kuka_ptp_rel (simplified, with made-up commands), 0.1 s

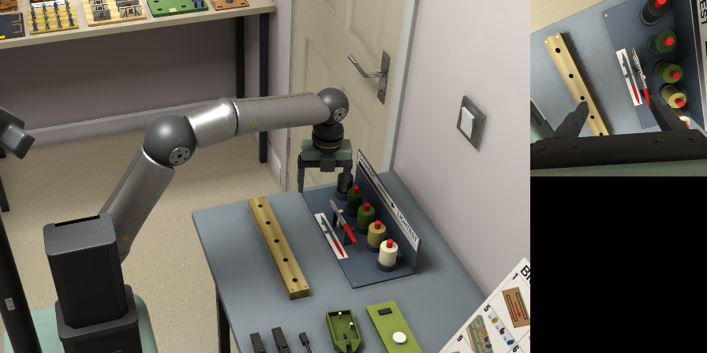R joints 96 25 16 76 -7 81 -65, 95 -547 162, 1 2 -100, -25 -97 -2, 90. Torso joints 336. Base. Camera -1084 -27 1241, 74 -24 -63, -30 -95 1

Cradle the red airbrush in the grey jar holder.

PTP_REL {A1 -0.36, A2 -3.06, A3 -0.81, A4 2.28, A5 0.80, A6 0.28, A7 4.13}
